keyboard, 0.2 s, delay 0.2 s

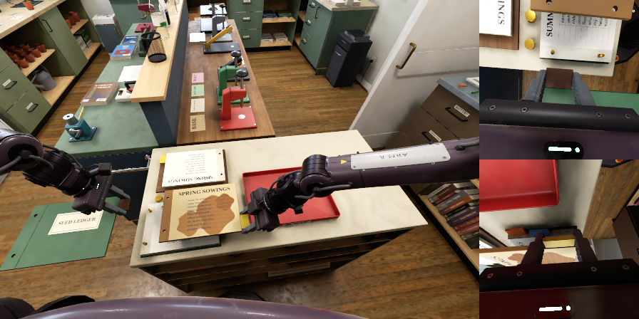R 16 591 235, -56 83 -7, 13 1 -99, 44. L -353 546 272, 34 94 5, 13 0 -99, 39. Base. Head 4 50. Camera 664, 0 77 63, 100 0 0

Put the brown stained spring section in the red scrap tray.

R> d46 f1 w14 x10 L> x14
